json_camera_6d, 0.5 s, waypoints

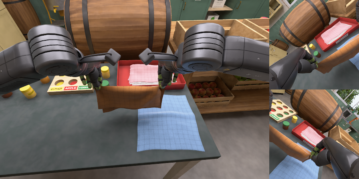R 96 -20 463, -3 68 73, -10 -73 67, 0, tips 15 39 123, 18 53 125, 4 54 125, -12 48 122, -27 50 110. L -126 -13 454, 2 68 73, 1 74 -68, 0, tips 16 -44 125, 21 -55 127, 2 -48 126, -13 -47 122, -28 -49 109. Base. Head -3 42. Camera 512, 0 -68 -73
{"right": {"position": [0.096, -0.020, 0.463], "rotation": [-0.995, 0.048, -0.091, -0.097, -0.733, 0.673], "gripper": 0.000, "thumb": [0.015, 0.039, 0.123], "index": [0.018, 0.053, 0.125], "middle": [0.004, 0.054, 0.125], "ring": [-0.012, 0.048, 0.122], "little": [-0.027, 0.050, 0.110]}, "left": {"position": [-0.126, -0.013, 0.454], "rotation": [1.000, -0.021, -0.014, 0.006, 0.735, -0.678], "gripper": 0.000, "thumb": [0.016, -0.044, 0.125], "index": [0.021, -0.055, 0.127], "middle": [0.002, -0.048, 0.126], "ring": [-0.013, -0.047, 0.122], "little": [-0.028, -0.049, 0.109]}, "base": [0.000, 0.000, 0.000], "head": [-0.052, 0.734]}

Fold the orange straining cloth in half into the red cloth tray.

{"right": {"position": [0.096, -0.020, 0.463], "rotation": [-0.995, 0.051, -0.083, -0.094, -0.738, 0.668], "gripper": 0.000, "thumb": [0.019, 0.067, 0.109], "index": [0.019, 0.036, 0.118], "middle": [0.004, 0.046, 0.121], "ring": [-0.012, 0.048, 0.122], "little": [-0.027, 0.051, 0.110]}, "left": {"position": [-0.129, -0.012, 0.454], "rotation": [1.000, -0.023, -0.014, 0.007, 0.733, -0.680], "gripper": 0.000, "thumb": [0.019, -0.076, 0.107], "index": [0.019, -0.032, 0.117], "middle": [0.004, -0.040, 0.121], "ring": [-0.013, -0.048, 0.122], "little": [-0.028, -0.050, 0.109]}, "base": [0.003, -0.058, -0.001], "head": [-0.043, 0.735]}
